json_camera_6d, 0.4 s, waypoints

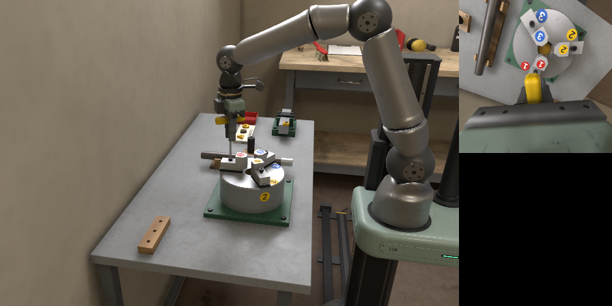R 3 -52 1164, 0 90 44, 34 41 -85, 17. Base. Camera 677, 0 -90 -44
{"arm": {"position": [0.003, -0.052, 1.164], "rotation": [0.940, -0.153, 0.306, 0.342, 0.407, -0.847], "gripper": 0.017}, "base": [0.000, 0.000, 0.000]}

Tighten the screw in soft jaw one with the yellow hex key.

{"arm": {"position": [0.003, -0.051, 1.164], "rotation": [0.864, 0.218, -0.455, -0.504, 0.375, -0.778], "gripper": 0.000}, "base": [0.000, 0.000, 0.000]}
